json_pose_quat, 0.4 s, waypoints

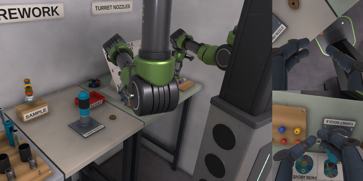R 513 -318 120, 0 -1 -100, -46 89 -1, 3, tips 0 -11 145, 12 8 146, -12 12 147. L 325 101 149, 0 0 -100, -50 -87 0, 30, tips 0 24 145, 12 -23 147, -12 -23 147. Base. Camera -340 521 602, 74 -49 -46, -52 -85 6
{"right": {"position": [0.513, -0.318, 0.120], "rotation": [0.000, -0.239, 0.971, -0.003], "gripper": 0.003, "thumb": [0.000, -0.011, 0.145], "index": [0.012, 0.008, 0.146], "middle": [-0.012, 0.012, 0.147]}, "left": {"position": [0.325, 0.101, 0.149], "rotation": [0.001, -0.966, 0.259, 0.001], "gripper": 0.030, "thumb": [0.000, 0.024, 0.145], "index": [0.012, -0.023, 0.147], "middle": [-0.012, -0.023, 0.147]}, "base": [0.000, 0.000, 0.000]}

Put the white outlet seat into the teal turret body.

{"right": {"position": [0.510, -0.247, 0.116], "rotation": [0.002, -0.235, 0.972, 0.001], "gripper": 0.000, "thumb": [0.000, -0.008, 0.144], "index": [0.012, 0.007, 0.146], "middle": [-0.012, 0.007, 0.145]}, "left": {"position": [0.326, 0.101, 0.149], "thumb": [0.000, 0.024, 0.146]}}
